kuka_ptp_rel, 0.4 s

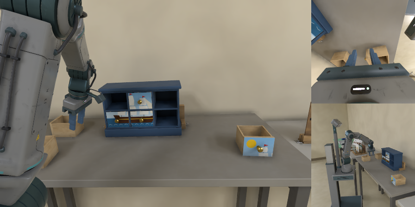R joints 61 19 88 121 -4 47 -70, 429 167 133, 6 34 -94, -99 -11 -10, 39. Torso joints 429. Base. Camera -103 -377 416, 88 36 -30, 36 -93 -5

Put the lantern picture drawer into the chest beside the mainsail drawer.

PTP_REL {A1 -22.80, A2 16.42, A3 -8.25, A4 -8.89, A5 -6.80, A6 2.93, A7 -13.67}
